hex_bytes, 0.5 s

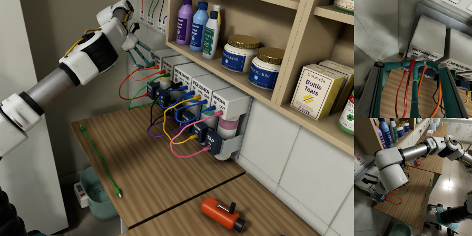R -91 510 1233, 53 77 36, 44 11 -89, 8, tips 0 -14 197, 9 5 197, 3 7 193. Base. Camera 780, 4 54 84, 100 -8 0

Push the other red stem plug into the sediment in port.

8AC7E5887800800800C4A800800800800800800800800800800800800
